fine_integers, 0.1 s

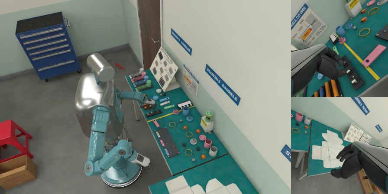R 287 -521 330, 1 0 -100, 91 -42 1, 38, tips 15 20 125, 21 73 125, 4 73 125. L 391 149 86, 0 0 -100, -97 -23 0, 17, tips 15 -31 124, 21 -63 125, 4 -63 125. Base. Camera 324 -1121 1536, 1 70 -71, 99 -9 -7
28728,-52082,33015,26471,16868,119,3809,1509,2032,12455,2129,7335,12545,437,7347,12492,39104,14907,8553,-24558,19520,37,1717,1537,-3068,12394,2147,-6270,12477,437,-6300,12510,0,0,0

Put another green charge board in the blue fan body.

28736,-52068,33007,26473,16870,118,3814,1548,1951,12457,2126,7339,12543,437,7351,12488,39106,15046,7553,-24561,19541,22,1706,1548,-3067,12398,2144,-6193,12478,439,-6307,12507,-1,8,1
